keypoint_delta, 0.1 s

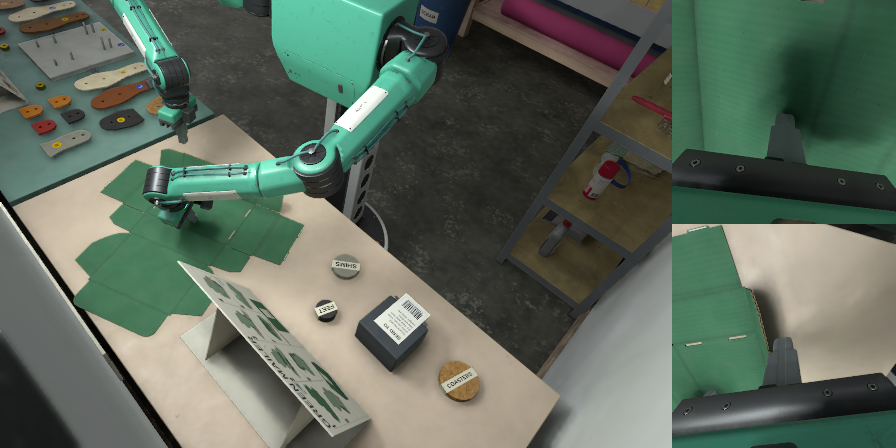R -350 887 1024, -1 100 -3, 37 3 93, 0. L -290 971 797, 14 93 33, -35 36 -86, 0. Base. Camera 987, 8 76 64, 99 -11 0

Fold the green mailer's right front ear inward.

R482531516501501508501499508 L501506503501500502501500501 B500500500
